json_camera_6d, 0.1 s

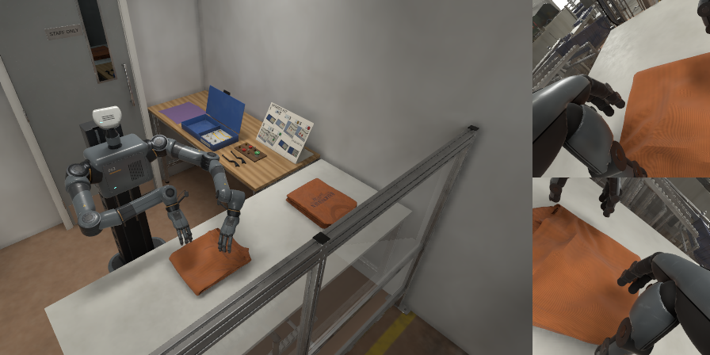R -401 276 1714, -3 79 61, 54 53 -65, 83, tips 17 -3 124, 28 96 125, 6 96 124, -17 96 121. L -192 311 1682, -6 84 53, 24 -51 83, 83, tips 16 3 123, 28 -96 125, 6 -96 124, -17 -97 121. Base. Camera 2195, 2 -80 -60
{"right": {"position": [-0.401, 0.276, 1.714], "rotation": [0.839, -0.311, 0.446, 0.543, 0.528, -0.653], "gripper": 0.083, "thumb": [0.017, -0.003, 0.124], "index": [0.028, 0.096, 0.125], "middle": [0.006, 0.096, 0.124], "ring": [-0.017, 0.096, 0.121]}, "left": {"position": [-0.192, 0.311, 1.682], "rotation": [-0.970, -0.175, 0.170, 0.237, -0.506, 0.829], "gripper": 0.083, "thumb": [0.016, 0.003, 0.123], "index": [0.028, -0.096, 0.125], "middle": [0.006, -0.096, 0.124], "ring": [-0.017, -0.097, 0.121]}, "base": [0.000, 0.000, 0.000]}

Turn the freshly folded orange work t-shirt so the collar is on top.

{"right": {"position": [-0.389, 0.291, 1.712], "rotation": [0.910, -0.226, 0.348, 0.413, 0.564, -0.715], "gripper": 0.083, "thumb": [0.017, -0.003, 0.124], "index": [0.028, 0.096, 0.125], "middle": [0.006, 0.097, 0.124], "ring": [-0.017, 0.097, 0.121]}, "left": {"position": [-0.194, 0.326, 1.675], "rotation": [-0.976, -0.157, 0.152, 0.213, -0.532, 0.819], "gripper": 0.083, "thumb": [0.017, 0.003, 0.123], "index": [0.029, -0.097, 0.124], "middle": [0.006, -0.096, 0.124], "ring": [-0.018, -0.097, 0.121]}, "base": [0.000, 0.000, 0.000]}
